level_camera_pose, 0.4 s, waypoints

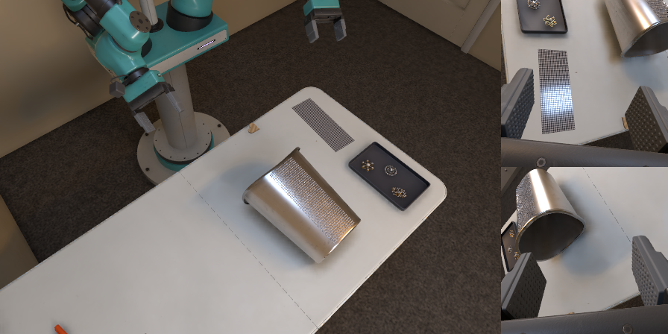R -202 666 569, 54 58 -61, -84 45 -31, 81. L 234 678 899, 21 51 -83, -91 -20 -35, 86. Camera 963, 1 84 54, 100 -1 0
R450667392554558439416545469081 L559669475521551417409480465086

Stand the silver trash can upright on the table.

R456676391560566454421541455081 L551677464525565429409492460078
